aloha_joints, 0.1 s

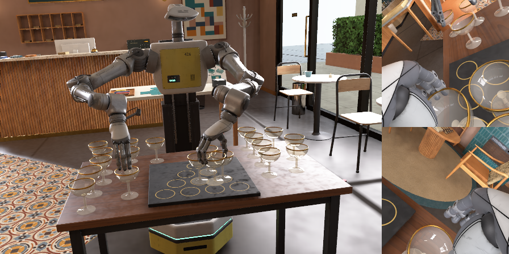R joints 55 56 -51 77 -121 55 -152, 745 -291 148, 0 0 -100, 100 8 0, 103, tips 9 -9 133, 25 111 135, 7 111 135, -11 111 131. L joints 67 23 -49 57 81 -64 -34, 791 37 146, 0 0 -100, -34 94 0, 80, tips 11 -3 134, 25 -99 136, 7 -101 135, -11 -98 131. Torso joints 702. Base. Camera 1973 -175 609, -96 11 -27, 13 99 -6
[1.165, 0.396, -0.851, 1.003, 1.420, -1.109, -0.601, 0.77, 0.011, -0.003, 0.134, 0.025, -0.099, 0.136, 0.007, -0.101, 0.135, -0.011, -0.098, 0.131, 0.956, 0.979, -0.891, 1.339, -2.105, 0.964, -2.655, 1.00, 0.009, -0.009, 0.133, 0.025, 0.111, 0.135, 0.007, 0.111, 0.135, -0.011, 0.111, 0.131, 0.702, 0.000, 0.000, 0.000]

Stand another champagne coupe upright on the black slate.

[1.164, 0.397, -0.848, 1.002, 1.426, -1.111, -0.609, 0.63, 0.008, -0.015, 0.134, 0.024, -0.094, 0.136, 0.007, -0.096, 0.135, -0.010, -0.095, 0.131, 0.955, 0.978, -0.892, 1.337, -2.106, 0.963, -2.655, 1.00, 0.009, -0.008, 0.134, 0.025, 0.111, 0.135, 0.007, 0.111, 0.135, -0.011, 0.111, 0.131, 0.702, 0.000, 0.000, 0.000]
